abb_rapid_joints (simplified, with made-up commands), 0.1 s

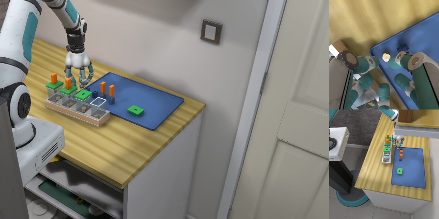R joints -14 41 93 0 46 105, 622 139 80, 0 0 -100, -1 -100 0, 33, tips 0 -25 147, 23 -7 147, 14 20 146, -15 20 147, -23 -8 146. Torso joints 739. Base. Camera -540 -638 894, 79 26 -56, 36 -93 8
MoveAbsJ [-13.9,40.9,93.4,-0.1,45.7,104.5], v10, fine, tool0;
g_MoveTo 33.5;
Set_thumb [0.0,-24.7,146.6];
Set_index [23.1,-7.5,147.0];
Set_middle [14.4,19.8,146.2];
Set_ring [-14.7,20.3,146.8];
Set_little [-23.4,-7.6,146.4];
Set_torso [739.2];
Set_base [0.0,0.0,0.0];

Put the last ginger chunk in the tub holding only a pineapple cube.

MoveAbsJ [-13.9,43.2,93.3,-0.1,43.6,104.5], v150, fine, tool0;
g_MoveTo 34.1;
Set_thumb [0.0,-24.8,146.7];
Set_index [23.3,-7.4,146.9];
Set_middle [14.4,19.9,146.2];
Set_ring [-15.0,19.7,146.9];
Set_little [-23.3,-7.6,146.4];
Set_base [0.1,0.0,0.0];
